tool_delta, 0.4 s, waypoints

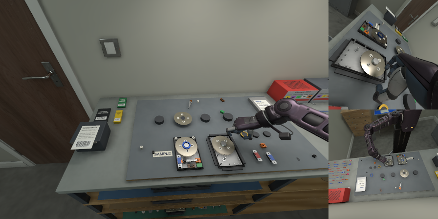R 306 473 337, 0 100 1, -96 0 28, 27, tips 13 12 90, 13 67 91, 5 36 62, -9 34 55, -18 33 50. Base. Camera 1368, 0 68 73, 100 0 0

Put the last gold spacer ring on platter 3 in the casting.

R444456512500501519500t499501501i500500500m500500500l500500499 B500500500
